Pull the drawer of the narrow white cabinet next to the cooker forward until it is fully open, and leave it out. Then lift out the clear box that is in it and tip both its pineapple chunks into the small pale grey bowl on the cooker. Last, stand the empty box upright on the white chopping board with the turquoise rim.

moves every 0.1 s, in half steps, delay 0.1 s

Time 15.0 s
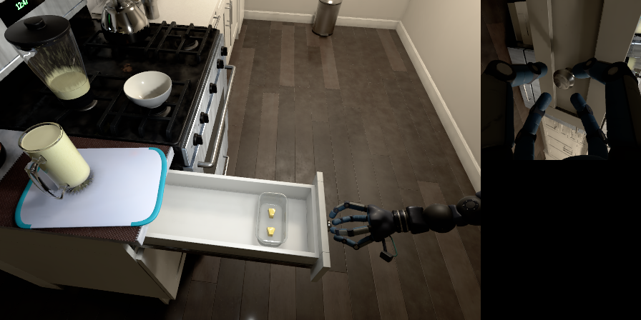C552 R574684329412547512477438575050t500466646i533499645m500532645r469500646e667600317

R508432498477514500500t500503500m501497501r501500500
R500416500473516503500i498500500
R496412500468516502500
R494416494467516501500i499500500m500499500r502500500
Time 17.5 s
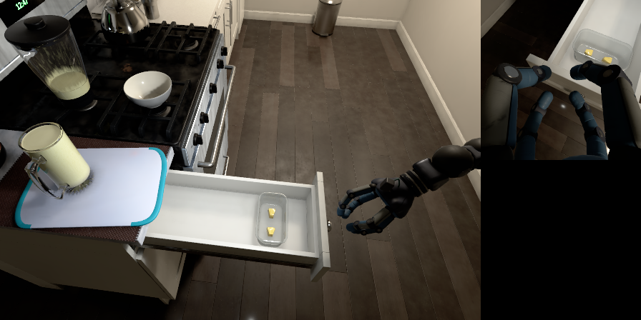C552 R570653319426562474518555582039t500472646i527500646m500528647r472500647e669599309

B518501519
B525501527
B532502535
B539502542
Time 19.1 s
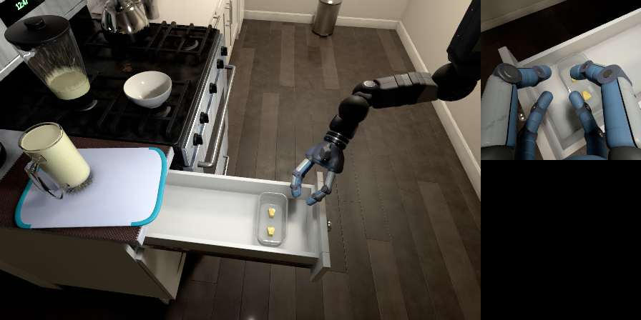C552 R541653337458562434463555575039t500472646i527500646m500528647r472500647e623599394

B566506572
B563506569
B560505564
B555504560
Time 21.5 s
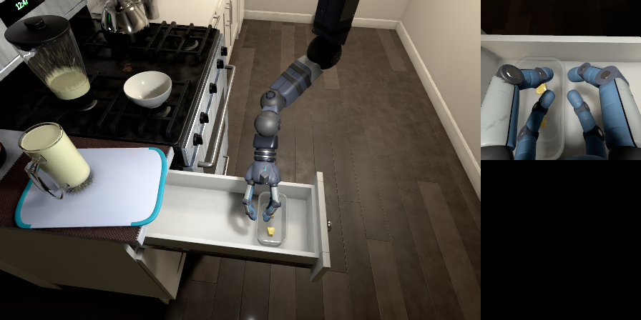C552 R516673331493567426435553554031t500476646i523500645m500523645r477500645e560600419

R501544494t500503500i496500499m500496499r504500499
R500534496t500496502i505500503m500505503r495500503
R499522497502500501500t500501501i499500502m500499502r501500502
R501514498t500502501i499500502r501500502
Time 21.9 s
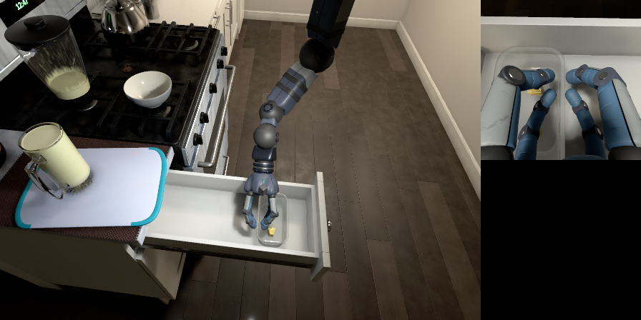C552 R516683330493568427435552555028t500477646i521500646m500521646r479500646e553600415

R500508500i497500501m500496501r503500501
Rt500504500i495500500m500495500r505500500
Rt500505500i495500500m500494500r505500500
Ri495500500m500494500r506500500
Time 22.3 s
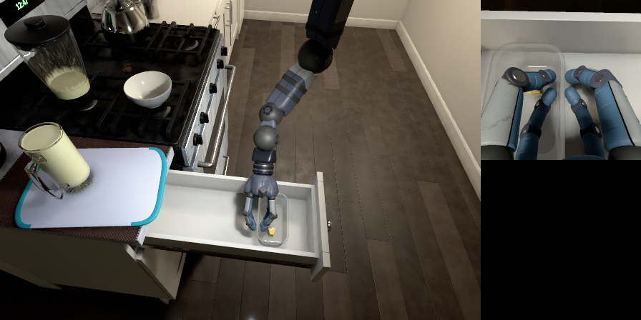C552 R516684330493568427434552555019t500482646i517500647m500516647r483500647e553600414

Rt500505500i495500500m500494500r506500500
Rt500505500i495500500m500494500r506500500
Rt500505500i494500499m500494499r501500499
Rt500505500i494500499m500494499
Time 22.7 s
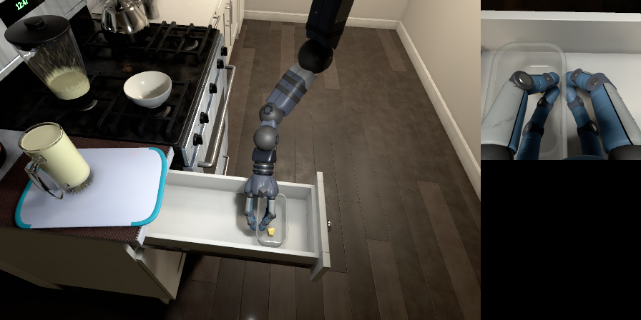C552 R516684330493568427435552555008t500487647i513500647m500511647r487500648e553600414

Rt500501500i493500499m500498499
Rt500499499
Rt500499499i493499499
Rt500508497i490499495m500489495r509501496
Rt500514494i482499488m500481489r517501491
Rt500518490i476499482m500474483r523501486
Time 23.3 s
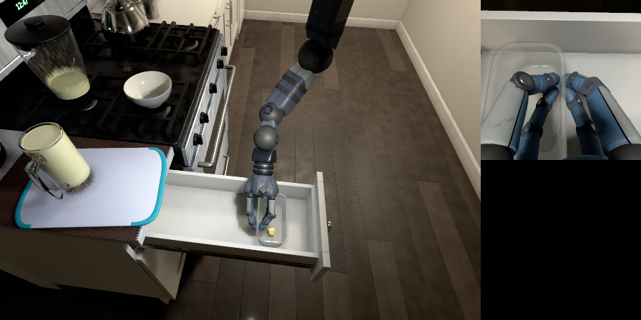C552 R516684330493568427435552555006t500487646i509501648m500509647r486499647e553600414

Ri476499483
Ri477499484r519502488
Rt500515491r518502489
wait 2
R500492500
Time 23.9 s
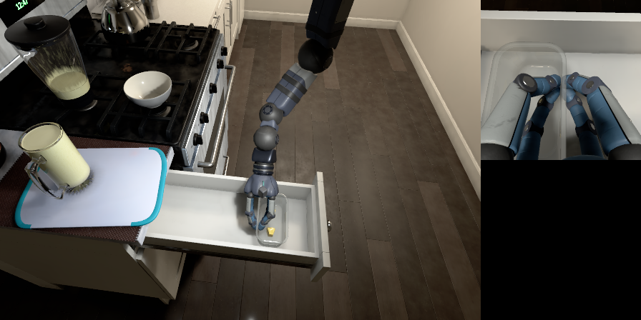C552 R516684330493568427434552555002t500490646i508501647m500508647r490499645e553600414

R501484498
R499468497
R499452497498500499500m501475484r517503490
R500436500
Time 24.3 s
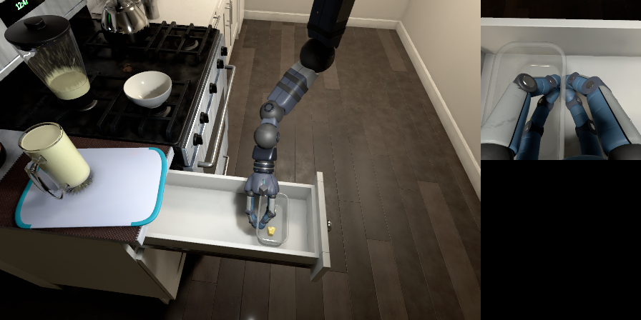C552 R516680330493568427434552555002t500490646i508501647m500508647r490499645e555600416

R498422499498502499500
R495414501497508501500
R492412505496512502500
R493418508495514501500
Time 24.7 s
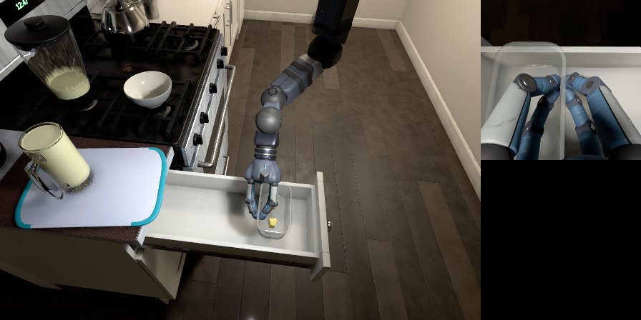C552 R515661330490567427437552557002t500490646i508501647m500508647r490499645e563600422

R491428507492514502500
R492448505493512500500i477498485m501475483r517504490
R495466504496508500500
R497484501497504501500
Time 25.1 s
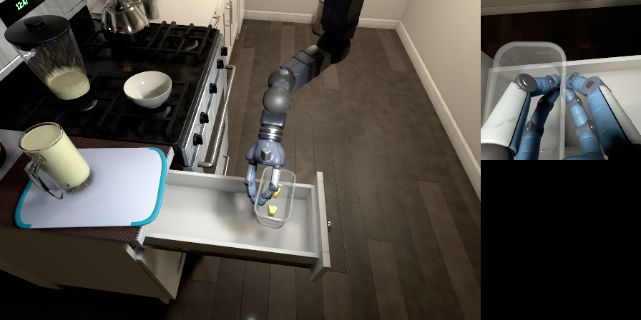C552 R514648331483564425441554560002t500490646i508501647m500508647r490499645e567599425

R500496500
hold
hold
R492498502500504500500
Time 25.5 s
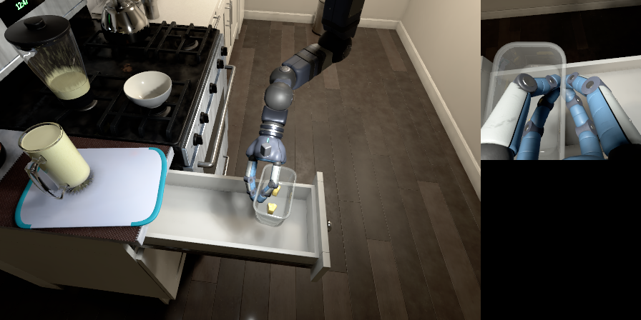C552 R513646332481563425442555561002t500490646i508501647m500508647r490499645e568599426

R482496508500508500500t501515491m502474482r516505490
R467490513499512502500
R454486519501516503500
R439482529502522504500
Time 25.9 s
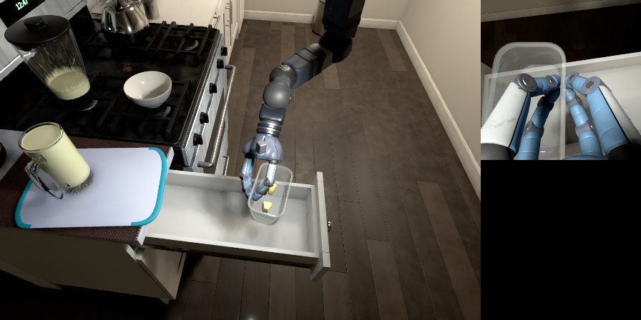C552 R508645334475563426446554564002t500490646i508501647m500508647r490499645e568599425

R428478539501528505500
R424474546501532505500
R423472552501532505500
R424470558501532505500
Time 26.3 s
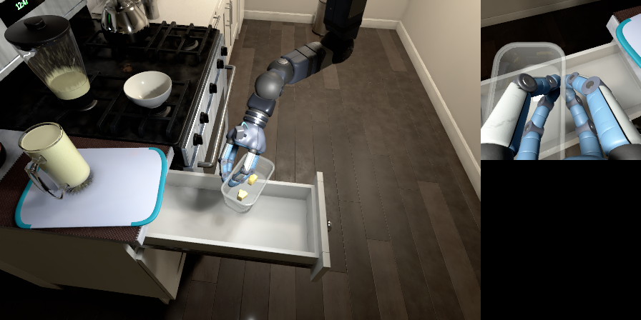C552 R494640341460563433457552574002t500490646i508501647m500508647r490499645e569599425

R427470561501532505500
R430470563501532505500t501515492r516506491
R433470567501530505500t501515492
R438470570503530506500t501515492
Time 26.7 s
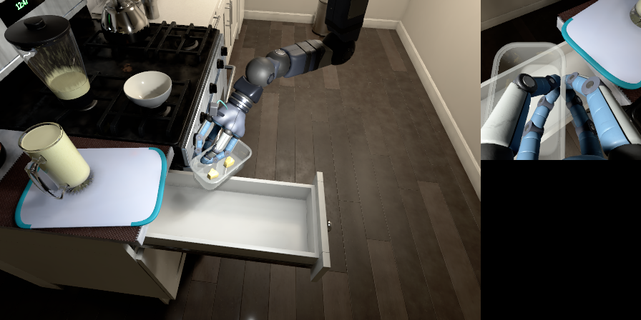C552 R477634355443561445474550583002t500490646i508501647m500508647r490499645e570599423

R440470574503530506500t501515491i477498484m502473481
R444470576504528505500t501515491
R444472579506526506500t501515491
R449472579508524507500t501515491
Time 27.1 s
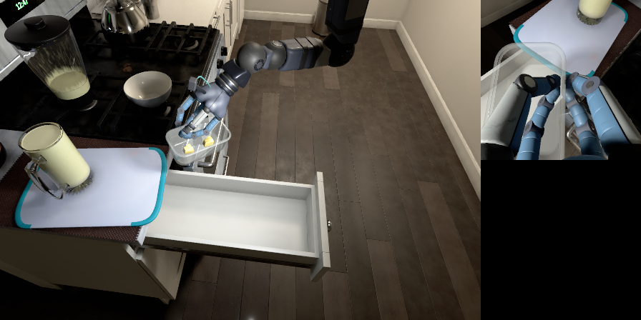C552 R464627372430559460491548587002t500491646i508501647m500508647r490499645e569599421

R454470582508524507500t501514491r515506491
R456470583509522508500t501514491
R458472587512520507500t501514491
R460472588513518505500t502514491
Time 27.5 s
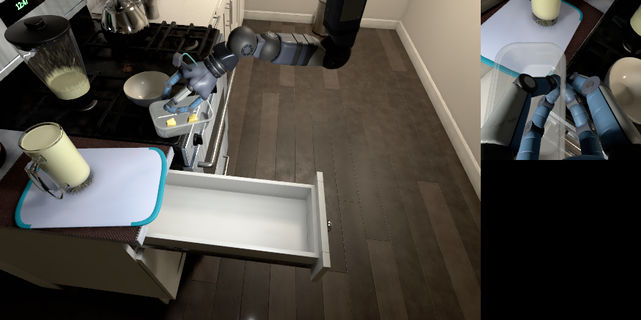C552 R453621390422557477504542591002t500491646i508501647m500508647r490499645e566600419

R462472589516518505500t502514491
R466474589520514505500t502514492
R468474590523512504500t502514492
R469474593526510504500t502514492
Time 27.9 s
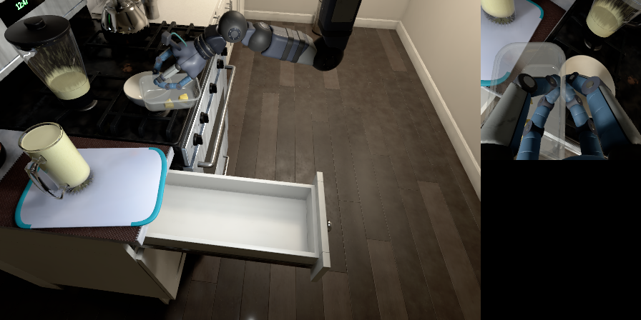C552 R444615410417556493513531594002t500490646i508501647m500508647r490499645e560600417

R470474591527506502500t502514491
R475474590530504501500t502514491
R478476585531502499500t502514491
R482480570526500499500t502514492r514507492
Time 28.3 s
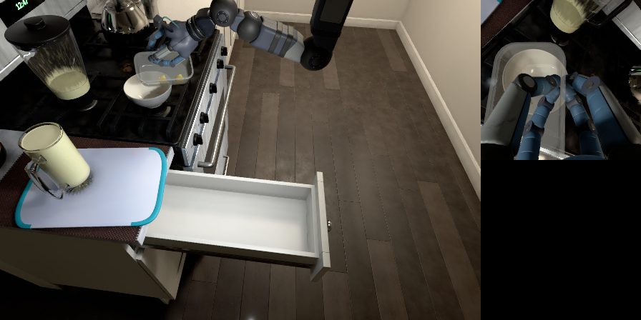C552 R438609430416554509518512598002t500490646i508501647m500508647r490499645e552600418

R485482556522500499500t502514492m501473480
R493488540515500497500t502514492
R495492525510500499500t502514492
R497496512t502514492
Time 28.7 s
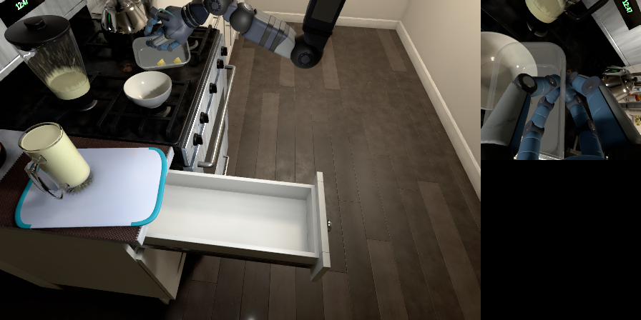C552 R435606444417553518517494598002t500490646i508501647m500508646r490499645e547599420

Rt502514492
Rt502514492
R500500500501500498500t502514492m502473480
Rt502514492
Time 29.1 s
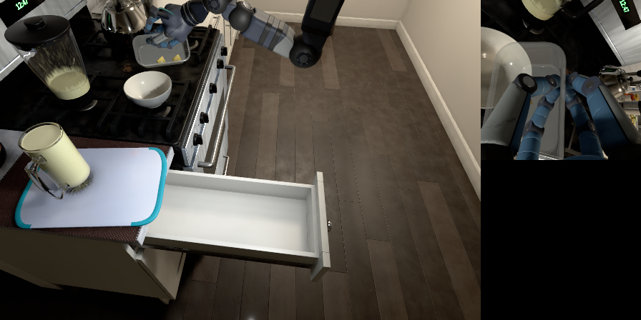C552 R435605445417552518517493598002t500490646i508501647m500508646r490499645e546599420

Rt502514492
Rt502514492
R498500499503498499500t502514492
R496500495508494498500t502514492m501472480
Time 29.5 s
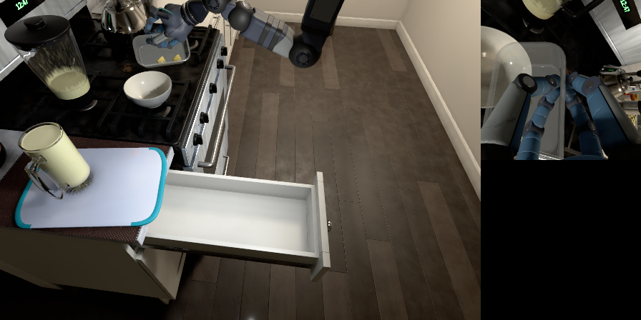C552 R435605445417553519517492598002t500490646i508501647m500508646r490499645e546599420

R492502493514488496500t502514492r513507492
R489504491520484493500t502514492
R484502491527480493500t502514492
R482502487532476493500t502514492
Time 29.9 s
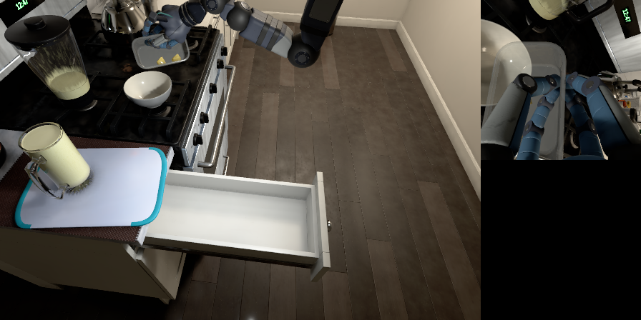C552 R433606443417554517507479598002t500490646i508501647m500508646r490499645e544599420

R482504487533474491500t502514492
R483504485533474491500t502514492
R483502485533474491500t502514492
R483502485533474491500t502514492r513508493
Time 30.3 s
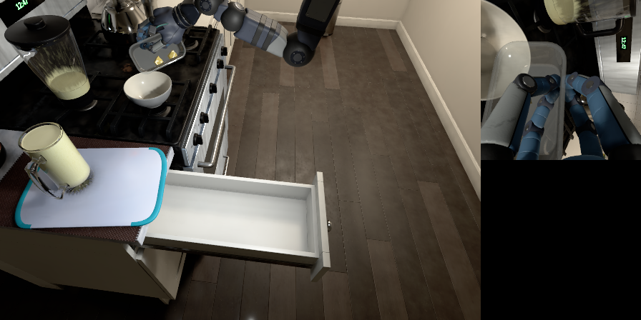C552 R429607440417555514486456589002t500490646i508501647m500508646r490499645e541598420

R483502485534474494500t502514492m502472480
R484504484534474494500t502514492
R487506483531474495500t502514492
R490506482530476497500t502514492
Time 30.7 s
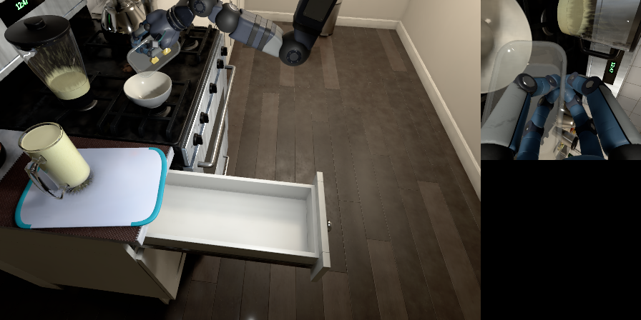C552 R425608437418555512470439573002t500490646i508501647m500508646r489499646e538598420

R492510482532476498500t502514492
R494512478531476499500t502514492
R496512479530476501500t502514492
R499512478530478501500t502514492
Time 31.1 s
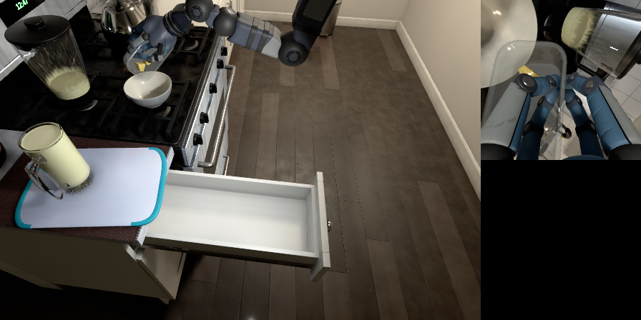C552 R423610433416554510457425550002t500490646i508501647m500508646r489499646e538598420

R499512478530478501500t502514492
R500512477530478501500t502514492
R501512479528480503500t502514492
R502512480525480505500t502514492m502472479r513509492
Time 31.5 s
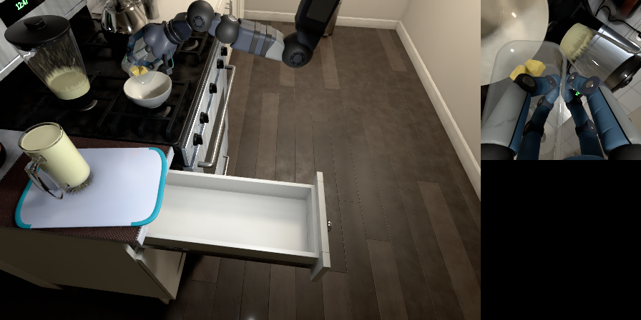C552 R423613427414551507451415520002t500490646i508501647m500508646r489499646e541599418

R505512484522484506500t503514492
R505510487519486507500t503514492
R506510485518488508500t503514493r513509493
R507508488517490510500t503514492
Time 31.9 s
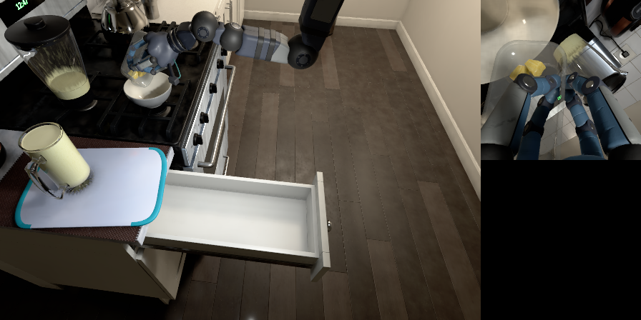C552 R424615424412547504453412502002t500490646i508501647m500508646r490499645e544599418

R510508487517490510500t503514492r512509493
R511508490516490512500t503514492
R511508490515492514500t503514492
R512506491514494515500t503514492
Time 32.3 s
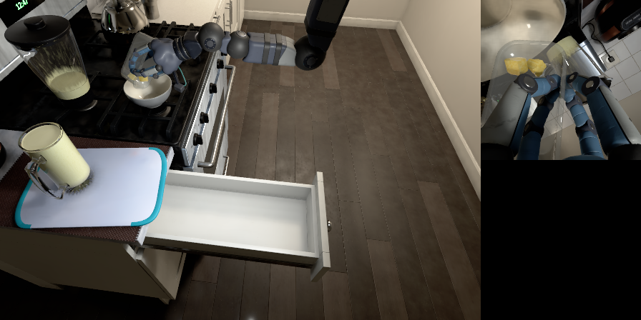C552 R425616421408539503461409487001t500490646i508501647m500508646r489499646e550600418

R511504493511494516500t503514492
R510504494509494512500t503513492
R509502496507496509500t503513492r512510493
R506500497506498506500t503514492i477497485
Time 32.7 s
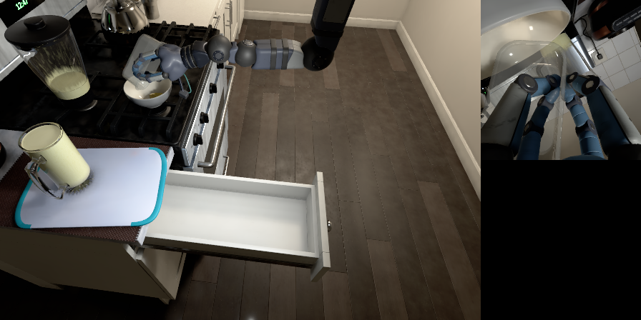C552 R428617420404528501473407476001t500490646i508501647m500508646r489499646e555600417

R503500499502500504500t503513492
Rt503513492
R500500500t503513492
Rt503514492
